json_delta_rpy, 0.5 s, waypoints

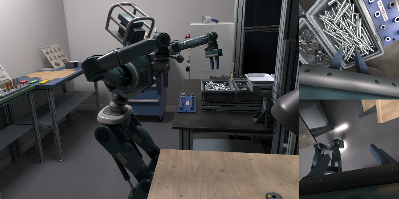R 309 -368 1098, 0 0 -100, 0 -100 0, 110. L 498 371 1048, 14 -15 -98, -76 62 -20, 32. Base. Camera 576 -1472 1410, -27 91 -30, 96 27 -4

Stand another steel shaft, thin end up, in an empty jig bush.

{"right": {"position": {"x": 0.1, "y": 0.0, "z": -0.4}, "rotation": {"roll": 0.0, "pitch": 0.1, "yaw": 0.0}}, "left": {"position": {"x": 49.3, "y": 35.9, "z": -3.6}, "rotation": {"roll": 14.9, "pitch": 3.2, "yaw": -13.8}}, "base": {"forward": -0.1, "left": 0.1, "turn_left": 0.0}}
